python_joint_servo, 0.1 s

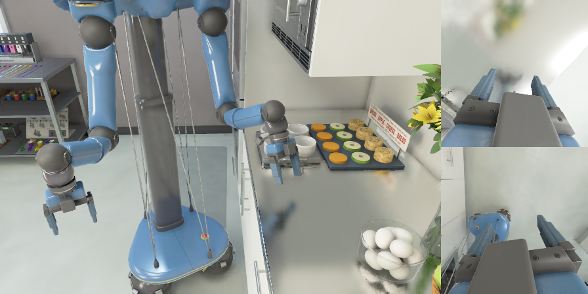R joints 29 15 102 1 -117 -29, 474 -426 45, 0 0 -100, 0 -100 0, 94. L joints 1 14 105 -2 -93 7, 615 234 75, 44 4 -90, 14 -99 3, 78. Torso joints 750. Base. Camera 1266 -356 680, -77 40 -50, 46 89 -1
right.servo_j([0.511, 0.268, 1.781, 0.010, -2.035, -0.507])
right.gripper.move(0.094)
left.servo_j([0.023, 0.248, 1.837, -0.028, -1.616, 0.115])
left.gripper.move(0.078)
torso.move(0.750)
base.move(0.000, 0.000, 0.000)

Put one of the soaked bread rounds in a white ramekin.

right.servo_j([0.510, 0.268, 1.781, 0.009, -2.035, -0.506])
left.servo_j([0.140, 0.252, 1.842, -0.026, -1.664, 0.101])
